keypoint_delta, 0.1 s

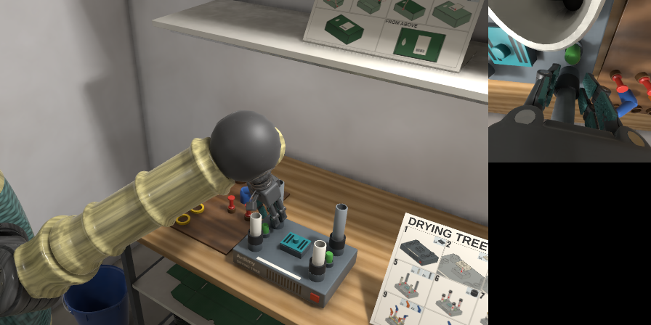R 85 874 1082, 25 94 22, -65 0 76, 43. Camera 988, 0 54 84, 100 0 0

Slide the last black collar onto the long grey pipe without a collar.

R499500500512501487489501513
